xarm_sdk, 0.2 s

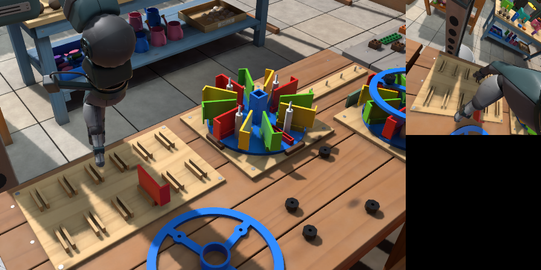R 93 -532 158, -22 -28 -93, 23 92 -33, 96, tips 16 -10 124, 21 103 125, 4 104 125. Base. Camera -63 -1135 680, 41 65 -64, 85 -53 0
arm.set_servo_cartesian([92.8, -532.2, 158.4, -160.6, -7.9, 163.0])
arm.set_gripper_position(850)
arm.move_thumb(15.6, -9.9, 123.8)
arm.move_index(21.1, 102.8, 125.2)
arm.move_middle(4.2, 103.9, 125.2)
base.move(0.0, 0.0, 0.0)

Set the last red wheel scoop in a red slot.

arm.set_servo_cartesian([104.7, -536.8, 158.3, -152.7, -10.1, 143.3])
arm.move_thumb(15.4, -9.7, 124.3)
arm.move_index(21.1, 103.3, 125.4)
arm.move_middle(4.2, 104.0, 125.2)
